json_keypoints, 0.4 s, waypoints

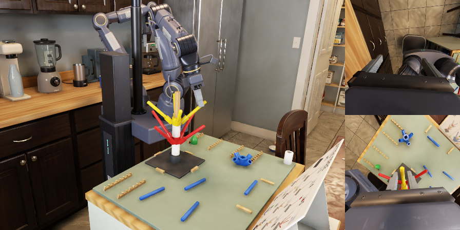R -78 -487 271, 24 -16 -96, -57 -82 0, 26. L 249 251 407, 0 0 -100, 0 -100 0, 110. Base. Camera -842 -1180 580, 63 70 -33, 75 -66 2
{"right": {"points": [-106.0, -467.9, 386.2, -64.7, -468.7, 271.2, -91.0, -506.2, 271.1]}, "left": {"points": [249.1, 250.8, 527.4, 249.1, 185.9, 407.4, 249.0, 315.9, 407.5]}, "base": [0.0, 0.0, 0.000]}

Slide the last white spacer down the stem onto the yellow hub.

{"right": {"points": [-110.5, -465.3, 423.2, -69.7, -465.8, 308.1, -95.8, -503.5, 308.1]}, "left": {"points": [249.1, 250.6, 527.5, 249.0, 185.7, 407.5, 249.0, 315.7, 407.6]}, "base": [0.2, -0.1, 0.000]}
